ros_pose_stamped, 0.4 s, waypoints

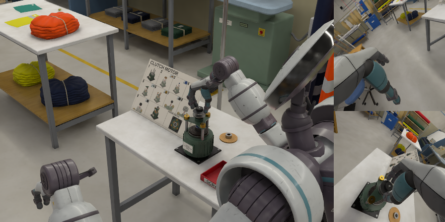R 789 -388 1000, -1 0 -100, 100 0 -1, 46, tips 21 24 153, 33 91 155, 9 91 155. L 635 436 1001, 0 0 -100, -100 0 0, 119, tips 21 13 152, 30 -130 154, 6 -130 154. Base. Camera -319 856 1924, 63 -60 -49, -69 -73 0
right_pose: {position: {x: 0.7890, y: -0.3877, z: 0.9998}, orientation: {x: -0.709, y: -0.705, z: 0.003, w: 0.001}}
right_gripper: {position: 0.0465}
right_thumb: {thumb_x: 0.0214, thumb_y: 0.0245, thumb_z: 0.1528}
right_index: {index_x: 0.0334, index_y: 0.0913, index_z: 0.1547}
right_middle: {middle_x: 0.0091, middle_y: 0.0914, middle_z: 0.1547}
left_pose: {position: {x: 0.6347, y: 0.4356, z: 1.0013}, orientation: {x: 0.707, y: -0.707, z: 0.000, w: 0.000}}
left_gripper: {position: 0.1190}
left_thumb: {thumb_x: 0.0214, thumb_y: 0.0135, thumb_z: 0.1519}
left_index: {index_x: 0.0299, index_y: -0.1296, index_z: 0.1536}
left_middle: {middle_x: 0.0058, middle_y: -0.1301, middle_z: 0.1545}
base: {forward: 0.0000, left: 0.0000, turn_left: 0.000}

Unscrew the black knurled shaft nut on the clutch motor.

right_pose: {position: {x: 0.7890, y: -0.3860, z: 0.9988}, orientation: {x: -0.708, y: -0.706, z: 0.003, w: 0.001}}
right_thumb: {thumb_x: 0.0215, thumb_y: 0.0249, thumb_z: 0.1527}
right_index: {index_x: 0.0335, index_y: 0.0917, index_z: 0.1546}
right_middle: {middle_x: 0.0088, middle_y: 0.0915, middle_z: 0.1542}
left_pose: {position: {x: 0.6348, y: 0.4360, z: 1.0010}, orientation: {x: 0.707, y: -0.707, z: 0.000, w: 0.000}}
base: {forward: 0.0001, left: 0.0000, turn_left: 0.000}
